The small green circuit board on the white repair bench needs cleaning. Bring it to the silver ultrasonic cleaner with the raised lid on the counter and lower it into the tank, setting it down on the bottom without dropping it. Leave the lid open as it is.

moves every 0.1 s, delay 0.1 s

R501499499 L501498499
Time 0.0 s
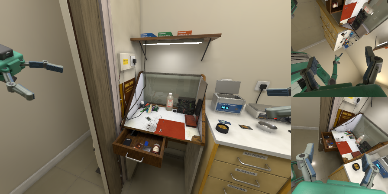C522 R586530315441540570571485569116e552464249 L428518325583551523497463593116e344520245 E502522

B501498498
B505493492
B510485484
B514477476
B518469469
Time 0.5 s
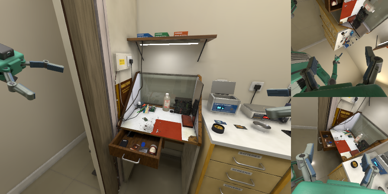C522 R587529315441540570571485569116e553464249 L429518326583551523497463593116e345520242 E502522

B523462462
B526456456
B529452450
B531448445
B532445442
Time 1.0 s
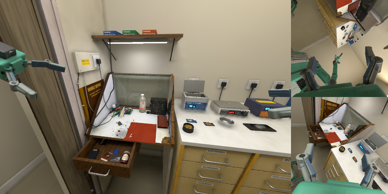C522 R587530315441540570571485569116e555464249 L430518325583551523497463593116e346519245 E502522

B533441439
B535439437
B535439437
B535440438
B534442439
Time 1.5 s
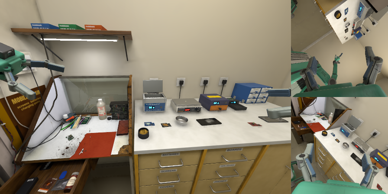C522 R587530315441540570571485569116e553464249 L429518325583552522497464593116e344520245 E502522

B532445442
B530448446
B528452450
B525458455
B521464462
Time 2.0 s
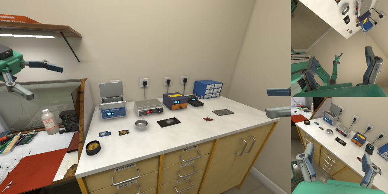C522 R585530315441540570571485569116e550464248 L428518325583552522497464593116e343520244 E502522

B518471469
B514478477
L497499498 B509485485
B504493492
hold
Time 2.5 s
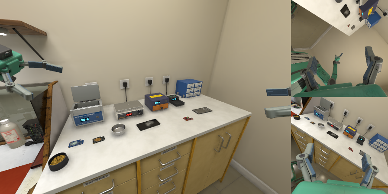C522 R585530315440539570571486569116e549464248 L427518325582552523497463593116e341521244 E502522

hold
hold
hold
hold
hold
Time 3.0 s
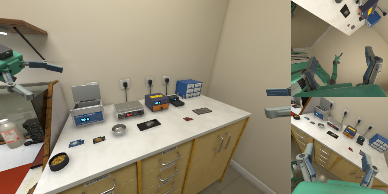C522 R585530315441540570571485569116e551464249 L428518325583551523497463593116e344521245 E502522

hold
hold
hold
hold
E511501
E537502
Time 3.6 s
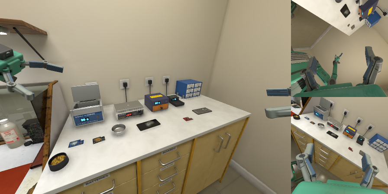C522 R586530314441540571572485568116e552464248 L429518326583551522498463593116e344520246 E502522

E571504
E603506
E623508
E628508
E615507
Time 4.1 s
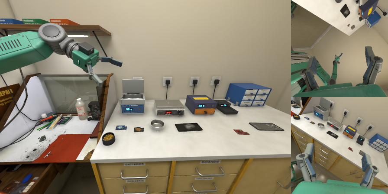C523 R619529260484540590596485524116e556463220 L488517348583551478544463582116e374520320 E532523

E587505
hold
hold
hold
hold
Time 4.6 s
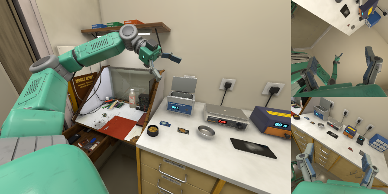C524 R624529223511540591599485494116e552463203 L525517346573551455566463565116e408519353 E549524

hold
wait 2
L490506506503500503497
L479515515506500506492
L469523522507500508500
L464527525508501509488
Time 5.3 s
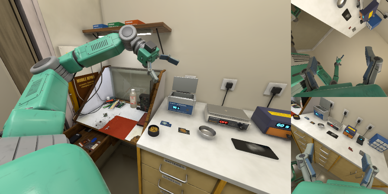C524 R624529223511540591599485494116e552463203 L519522350570558458568464563116e405523353 E549524

L462528527510501510500
L462529528510500511495e490522499
L462529528510500511500e491523499
L462530529510500511495
L462529528511501511500
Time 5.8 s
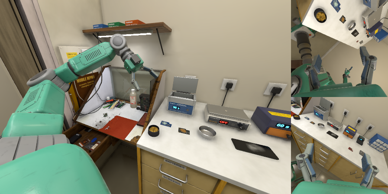C524 R624529223511540591599485494116e553463203 L499538366558575469575466557095e398536351 E549524

L461528528510501511496
L461529528510501511500
L462529529510500511495
L462529529511500512500
L461529528511500512496
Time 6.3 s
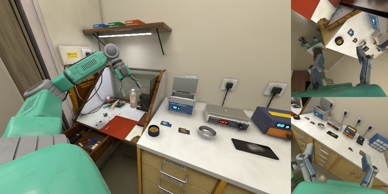C524 R624529223511540591599485494116e553463203 L478554382542589483581471551085e393546348 E549524

L461528528510501511500
L461528529510501511495
L461529529511500511500
L461528529511500511495
L462528529510501511500
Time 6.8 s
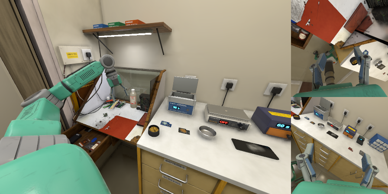C524 R624529223511540591599485494116e553463203 L457571399524597500587479546072e389555344 E549524

L462528529510501511496
L461528529511500511500
L461528529511500511495
L461527529511500511500
L461527529511501511495
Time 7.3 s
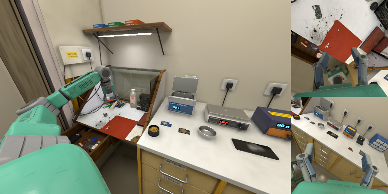C524 R624529223511540591599485494116e553463203 L435589416503598519590489542062e386561340 E549524

L462528529511501511500
L463529529511500511496
L465530530511500511500
L468532529509501509500
L475534526506501505500
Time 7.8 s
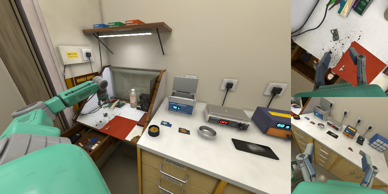C524 R624529223511540591599485494116e553463203 L417604431486593534592499540053e385562338 E549524

L482535523
L489529518
L494519512
L498508506
hold
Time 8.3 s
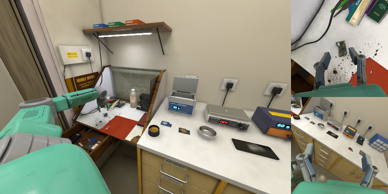C524 R624529223511540591599485494116e553463202 L409620441484591537592500540053e388558342 E549525

hold
L500497498
hold
hold
L500497498
L500496497
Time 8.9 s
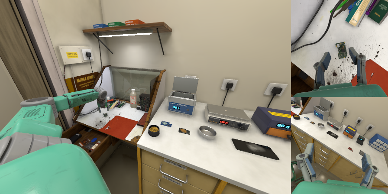C524 R624529222511540591599485494116e554463203 L410620441484591538592500540053e388558342 E549524

L500496496
hold
hold
hold
L501508504
L501518509501500501500
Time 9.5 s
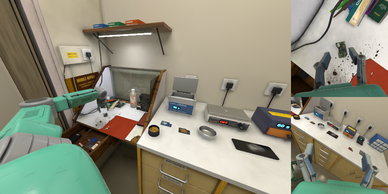C524 R624529223511540591599485494116e554463203 L410620441484591538592500540053e389557343 E549525

L500519508
L499515504
L499512500
L500509499
L500505498
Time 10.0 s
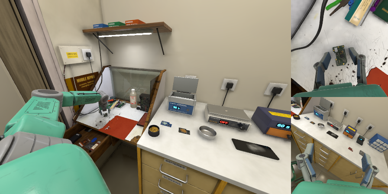C524 R624529223511540591599485494116e553463203 L410631445483591538592500540052e395550349 E549525

L499501497500499500477
hold
hold
hold
hold
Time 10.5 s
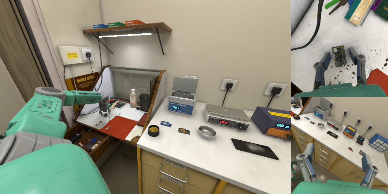C524 R624529223511540591599485494116e553463203 L410631446483591539592500540035e395550350 E549525

hold
L498500497
L498492496
L499483495
L503476493
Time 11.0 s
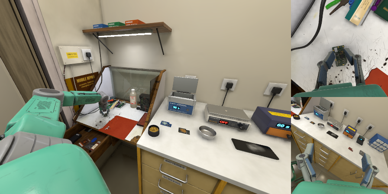C524 R624529223511540591599485494116e553463203 L410628444483591538591500540030e392552347 E549525

L504475490
L504479490e491515489
L502484492
L501490495
hold
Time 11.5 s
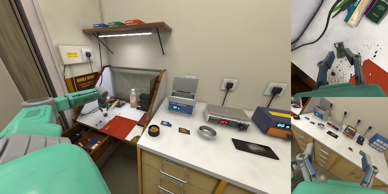C524 R624528223511540591599485494116e553463203 L411619441483591538592500540030e388559342 E549524

hold
hold
L500498498500500500523
hold
hold
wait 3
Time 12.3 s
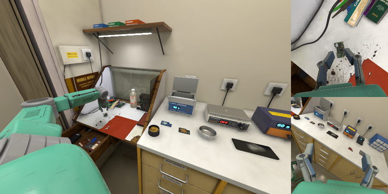C524 R624528223511540591599485494116e553463203 L411619441483591538591501540050e388559342 E549524

L499499499
L498509503500501499500
L496519507
L496519508
L497515505
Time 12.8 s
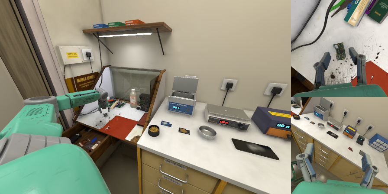C524 R624528223511540591599485494116e553463203 L410626444484591538592500540053e392554346 E549524

L498512500
L498510498
L499505497
L499502497500500500490
L499502497499500500490
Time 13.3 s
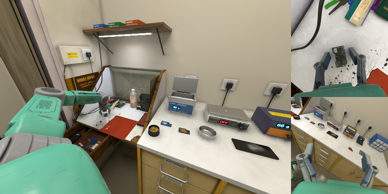C524 R624529223511540591599485494116e553463203 L409631446483591539592500540053e395550349 E549524

L499502497499500499490
L499502497500500500478
L499502497500500500500
hold
hold
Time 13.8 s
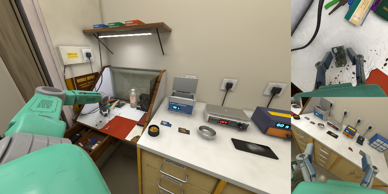C524 R624529223511540591599485494116e553463203 L409631446484591538592500540039e395549350 E549524

hold
hold
hold
L499501497
hold
L499500497
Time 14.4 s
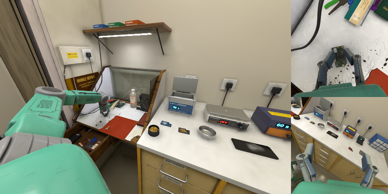C524 R624529223511540591599485494116e553463203 L410631446484591538592500540029e395549350 E549524

L499499497
hold
hold
L501486494
L503473490
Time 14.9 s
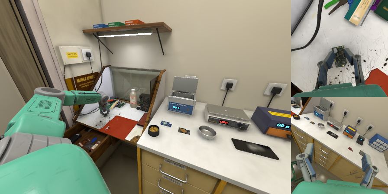C524 R624529223511540591599485494116e553463203 L410627444484591538592500540029e393552347 E549525

L503469489
L503474489
L502484493
L501493496
hold
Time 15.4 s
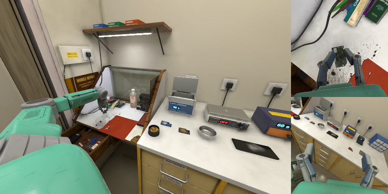C524 R624528223511540591599485494116e553463203 L411619441484591538592500539029e388560342 E549524

hold
L510490489500502500500
L521481479500505500500
L528475471500506500500
L532472468500507500500
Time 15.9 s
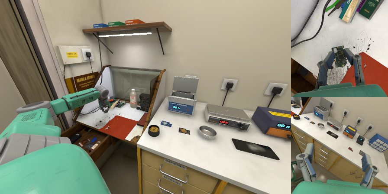C524 R624528222511540591599485494116e553463203 L419613434486591539594500534029e385564338 E549524

L536471466500508500500e496509493
L538472466500508500500
L540473468500508500500
L541475468499508500500
L543476469499508500500
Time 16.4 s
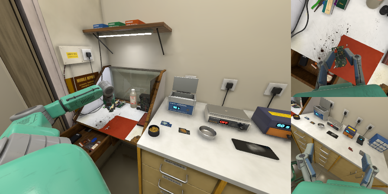C524 R624529223511540591599485494116e553463203 L439600417492591541598500520029e384565336 E549524

L544477469499508500500
L545478469499508500500
L545479469500508499500
L545479470500508499500
L546478470499508500500
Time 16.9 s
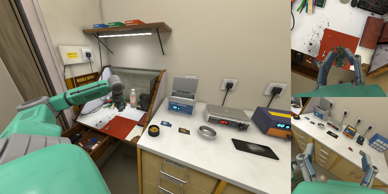C524 R624529223511540591599485494116e553463203 L463589401498591542600500506029e389556343 E549524

L546478470499509500500
L545479470500509500500
L546479471500508499500
L547479473499508499500
L549479478499508500500
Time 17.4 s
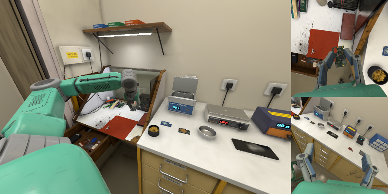C524 R624529223511540591599485494116e553463203 L487579386504591542600500491029e402536353 E549524

L551479483499509500500
L553479490500508499500
L554480497500508499500
L553482504500507499500
L553483510500507499500
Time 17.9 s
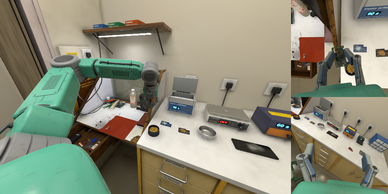C524 R624529223511540591599485494116e552463203 L515569383509591540597501477029e425515358 E549524

L553483513500507499500
L553483515500507499500
L552484517500507499500e549492500
L552485518500507499500e549498500
L550487522501507499500e550500498
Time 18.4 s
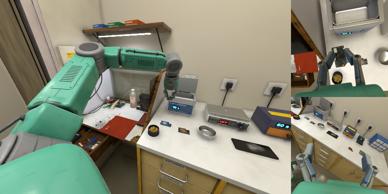C524 R624529223511540591599485494116e552463203 L543561391514592538594500465029e451507358 E549525

L547488526501506499500e550502496
L539494532e547509496
L529499536e542514497
L519502532
L511501524
